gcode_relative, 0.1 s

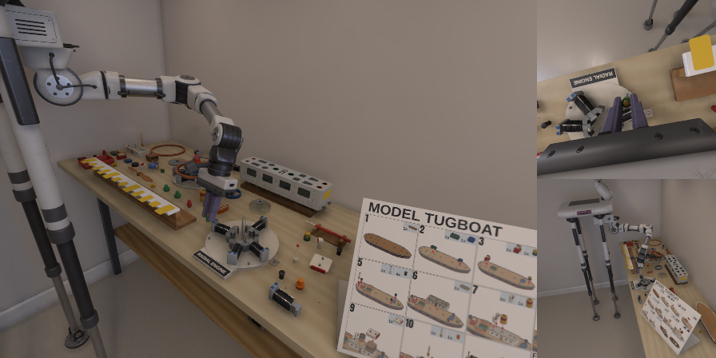R 382 -465 95, -29 1 -96, 3 100 0, 15. Base. Camera -35 -945 501, 75 52 -41, 60 -80 8

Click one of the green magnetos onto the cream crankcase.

G91 G1 X0.3 Y0.1 Z-10.7 A0.0 B0.0 C0.0 S7.8
